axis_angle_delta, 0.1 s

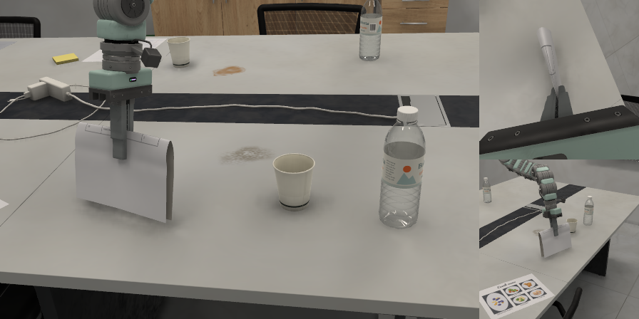R 650 -235 869, 23 -7 -97, 92 -31 24, 2. Camera 1445 146 1289, -86 -18 -47, -18 98 -6

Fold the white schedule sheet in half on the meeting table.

position: 0.1 -0.2 0.6; rotation: -0.44 -0.90 0.01 4.6; gripper: 0.0
